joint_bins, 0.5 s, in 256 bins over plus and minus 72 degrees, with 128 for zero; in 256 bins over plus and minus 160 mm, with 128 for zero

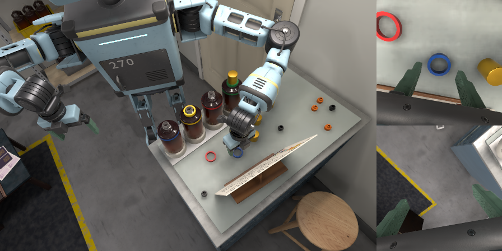R joints 124 47 -99 118 -72 90 -110, 379 -197 286, 0 0 -100, 0 100 0, 110. L joints 90 60 -98 104 81 -75 69, 430 337 57, 0 0 -100, -41 91 0, 59. Torso joints 505. Base. Camera 811 207 910, -53 -5 -85, 13 98 -14

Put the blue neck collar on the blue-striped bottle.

128 128 128 128 128 128 128 255 126 127 128 126 127 130 127 137 128 128 128 128
